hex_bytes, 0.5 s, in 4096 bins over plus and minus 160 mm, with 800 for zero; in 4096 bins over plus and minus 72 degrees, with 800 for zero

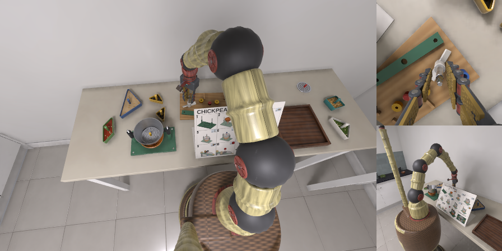R 9 790 586, 0 100 -1, -80 1 60, 29. Camera 871, 0 89 46, 100 0 0

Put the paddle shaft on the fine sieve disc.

7FE7FD806800800800FFF
